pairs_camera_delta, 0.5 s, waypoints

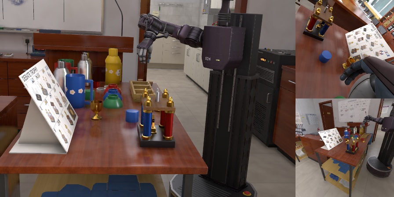R -10 -189 1807, -5 97 23, -48 18 -86, 37, tips 12 15 104, 19 64 105, 5 64 105, -8 34 55, -18 33 50. Base. Camera 1245, 5 -97 -23

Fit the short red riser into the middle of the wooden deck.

position x=-116 y=+15 z=+85 rotation rx=-2.5 ry=+28.9 rz=+6.0 grip=+2 thumb thumb_x=+0 thumb_y=-3 thumb_z=+0 index index_x=+0 index_y=+1 index_z=+0 middle middle_x=+0 middle_y=+2 middle_z=+0 little little_x=+0 little_y=+0 little_z=+0 | base forward=+0 left=+0 turn_left=+0.0
